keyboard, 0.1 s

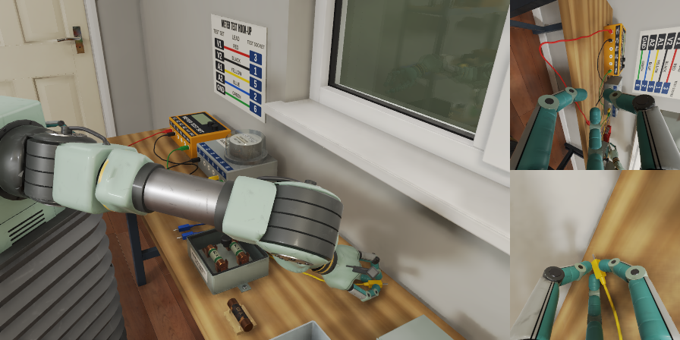R 261 619 695, 76 59 27, -55 81 -20, 14, tips 0 -14 147, 15 7 146, -13 6 147. L -590 516 1221, 78 42 47, 9 -82 57, 28, tips 0 22 146, 19 -11 146, -19 -11 147. Base. Camera 1397, 0 45 89, 100 0 0

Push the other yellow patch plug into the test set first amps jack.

R> x4 thumb 0 1 -1 index -1 -1 -1 middle 1 -1 -1 L> x1
